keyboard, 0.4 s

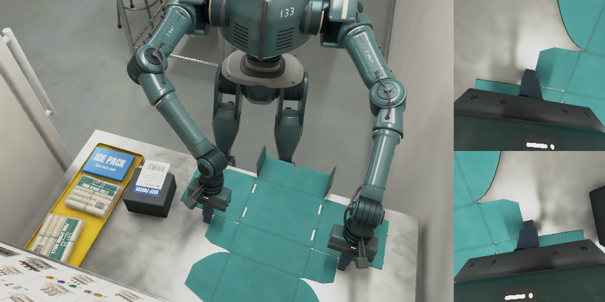R -66 991 498, -10 96 -24, -93 0 36, 0. L 294 991 360, -9 97 -23, -93 0 36, 0. Base. Camera 1005, -1 80 60, 100 1 0

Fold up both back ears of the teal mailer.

R> d2 r11 s1 L> a2 r11 w1
